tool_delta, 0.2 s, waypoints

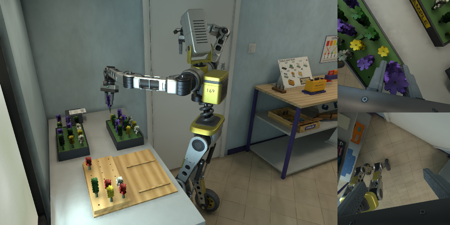R 115 364 1923, 0 100 0, 45 0 89, 110. L -396 634 1559, -9 97 -24, -93 1 36, 28. Base. Camera 839, 0 41 91, 100 0 0

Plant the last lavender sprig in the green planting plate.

R500500500 L480507535499500500472 B500500500
